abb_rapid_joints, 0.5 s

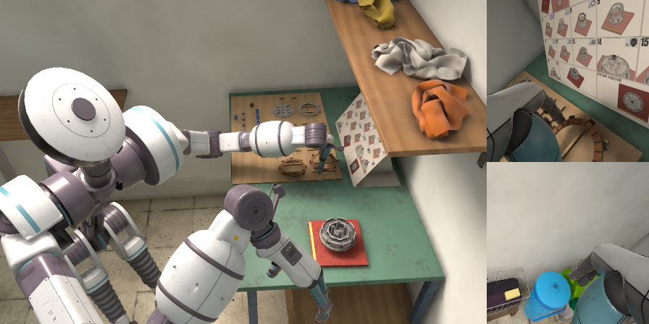R joints 108 14 -58 105 52 -114 70, 687 100 458, 0 1 -100, 100 0 0, 119, tips 21 -14 152, 30 130 154, 6 130 155. L joints -3 41 49 105 11 -103 77, 287 858 55, 0 0 -100, 36 -93 0, 68, tips 21 3 153, 22 -117 155, 8 -54 80. Torso joints 474. Base. Camera 959 -336 1351, -50 52 -69, 75 66 -4
T_ROB_R: MoveAbsJ [108.3,14.4,-58.2,104.8,51.7,-113.6,70.2], vmax, fine, tool0;
T_ROB_R: g_MoveTo 119.0;
T_ROB_R: Set_thumb [21.3,-13.6,151.9];
T_ROB_R: Set_index [29.9,129.6,153.6];
T_ROB_R: Set_middle [5.8,130.3,154.5];
T_ROB_L: MoveAbsJ [-3.0,40.8,48.9,105.0,11.4,-102.8,76.8], vmax, fine, tool0;
T_ROB_L: g_MoveTo 68.5;
T_ROB_L: Set_thumb [21.2,3.2,153.5];
T_ROB_L: Set_index [21.5,-117.5,154.5];
T_ROB_L: Set_middle [8.5,-53.9,80.3];
Set_torso [473.8];
Set_base [0.0,0.0,0.0];

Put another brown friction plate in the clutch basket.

T_ROB_R: MoveAbsJ [108.4,14.4,-58.2,104.8,51.7,-113.7,70.2], vmax, fine, tool0;
T_ROB_R: Set_thumb [21.2,-13.5,151.9];
T_ROB_L: MoveAbsJ [-3.1,41.5,49.6,105.7,12.1,-104.0,76.5], vmax, fine, tool0;
T_ROB_L: g_MoveTo 54.2;
T_ROB_L: Set_thumb [22.2,-5.8,154.5];
T_ROB_L: Set_index [21.9,-108.8,155.7];
T_ROB_L: Set_middle [8.5,-55.2,78.9];
Set_base [0.1,0.0,0.0];
